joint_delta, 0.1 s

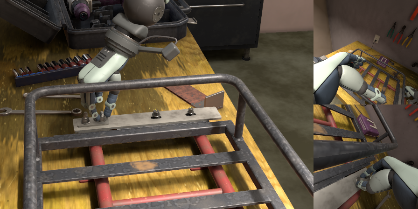R joints 122 -13 -23 74 -23 -10 18, 671 -195 990, 0 0 -100, 100 3 0, 3, tips 12 28 105, 13 49 105, 6 38 58, -8 36 51. L joints 158 49 66 103 57 -15 31, 517 159 1351, 33 -78 -53, -86 -48 17, 81, tips 13 10 103, 18 -89 104, 3 -89 105, -11 -90 102. Torso joints 756. Camera 1046 505 1470, -50 -71 -50, -83 56 2

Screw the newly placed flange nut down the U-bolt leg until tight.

R500500500500500500500497t502499500i500501500m500500500r500500499
